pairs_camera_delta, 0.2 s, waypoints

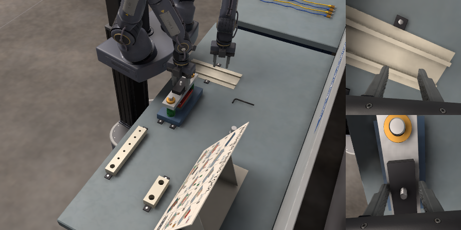R 34 -130 1528, 0 68 74, 88 35 -32, 50. L 229 -241 1704, 0 67 74, 98 13 -12, 48. Base. Camera 1165, 0 -68 -74

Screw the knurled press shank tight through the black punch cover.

R: position x=+1 y=-9 z=-11 rotation rx=-0.1 ry=+0.0 rz=+0.0 | L: position x=+0 y=+0 z=+0 | base forward=+0 left=+0 turn_left=+0.0
